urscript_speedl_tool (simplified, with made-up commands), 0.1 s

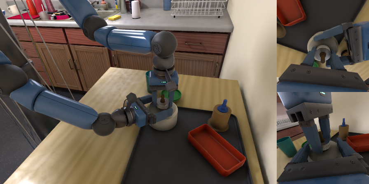R 59 421 475, 88 10 47, 48 0 -88, 90. L 64 412 478, 0 100 0, -100 0 5, 47. Base. Camera 512, -4 60 80, 100 6 0

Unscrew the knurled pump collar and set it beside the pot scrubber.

right: speedl(in_tool([0.000, 0.000, 0.000, 0.00, 0.00, 0.00]), a=5)
right: rq_move(11)
left: speedl(in_tool([0.003, 0.000, -0.009, 0.02, 0.00, -2.11]), a=5)
left: rq_move(159)
set_base([0.000, 0.000, 0.00])
